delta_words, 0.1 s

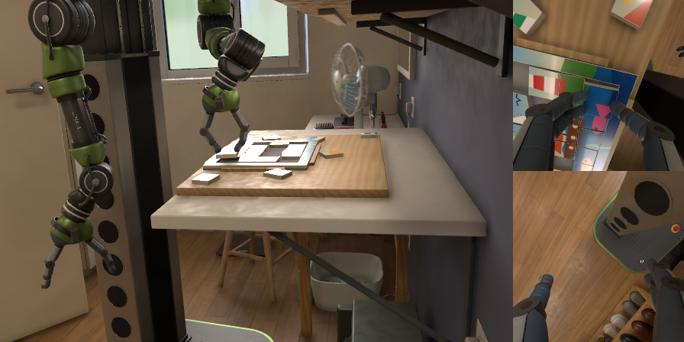R -441 497 1069, -4 99 12, 88 -3 47, 126, tips 0 -75 146, 12 74 147, -12 74 147. L -84 239 1197, 7 100 0, -100 7 7, 32, tips 0 24 145, 12 -24 147, -12 -24 147. Base. Camera 1166, -1 25 97, 100 5 0

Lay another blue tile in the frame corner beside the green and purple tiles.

R right 0i500500500m500500500 L right 1 down 5 tipaway 0 close 15t500483494i500514495m500514495 B500500500
